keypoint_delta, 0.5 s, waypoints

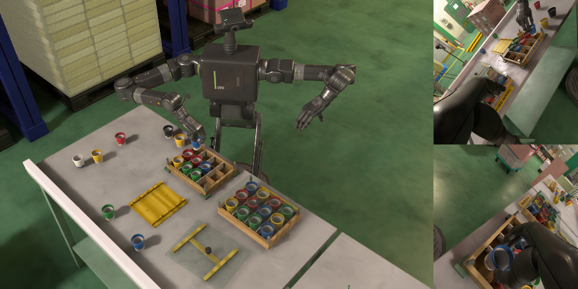R -148 1302 1506, 0 100 0, 87 0 -49, 41, tips 15 18 124, 23 74 125, 6 74 125, -10 41 60, -21 40 55. L 359 1147 1415, 0 100 0, 94 0 33, 96, tips 15 12 123, 21 -106 124, 4 -106 125, -13 -107 122, -28 -104 102. Base. Camera 2265, -3 66 75, 100 4 0

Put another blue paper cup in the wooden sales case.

R499536501516500491489499506t500505499i500498500m500498499r500501499l500500499 L500500500 B500500500
